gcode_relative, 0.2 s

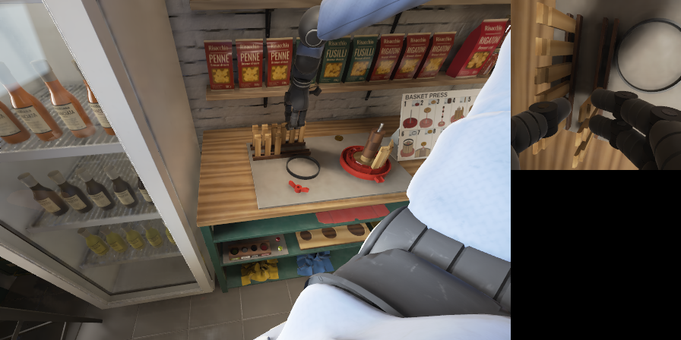R 648 -596 203, 22 -10 -97, -90 36 -24, 19, tips 0 -38 177, 15 4 174, -15 3 174. Base. Camera 122 -57 638, 60 -41 -68, -57 -82 0

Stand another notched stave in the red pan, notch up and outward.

G91 G1 X21.5 Y21.6 Z-22.8 A0.4 B0.1 C-3.5 S19.3
